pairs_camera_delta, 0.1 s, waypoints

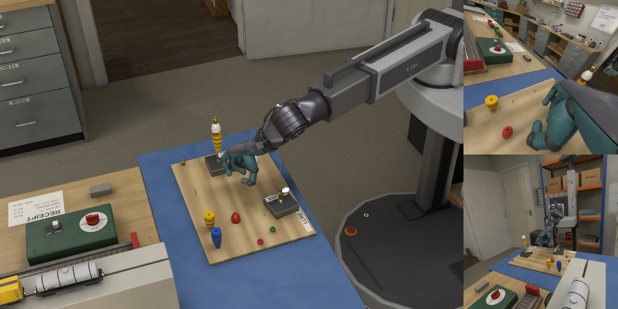R 12 68 1550, -14 91 39, -76 -35 55, 16, tips 17 23 104, 17 72 105, 7 37 87, -8 31 78, -18 32 70. Base. Camera 1126, -7 -77 -63

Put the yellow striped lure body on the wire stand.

position x=-32 y=+35 z=-26 rotation rx=-0.2 ry=+2.5 rz=+0.1 grip=-1 thumb thumb_x=+0 thumb_y=+0 thumb_z=+0 index index_x=+1 index_y=-1 index_z=+0 middle middle_x=+0 middle_y=+0 middle_z=+0 ring ring_x=+0 ring_y=+0 ring_z=-1 little little_x=+0 little_y=+0 little_z=-1 | base forward=+0 left=+0 turn_left=+0.0
